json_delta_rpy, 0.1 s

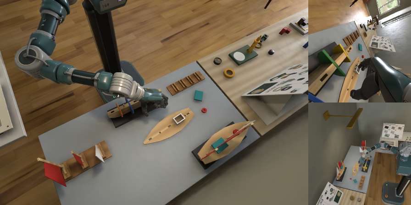R 626 -77 104, 45 -1 -89, 2 100 0, 70, tips 15 5 124, 23 90 125, 6 90 125, -10 40 66, -21 39 59. Base. Camera 874 -294 825, -34 29 -89, 55 83 6

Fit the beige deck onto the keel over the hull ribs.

{"arm": {"position": {"x": 12.5, "y": 16.1, "z": -7.0}, "rotation": {"roll": 0.0, "pitch": 0.9, "yaw": 0.3}}}
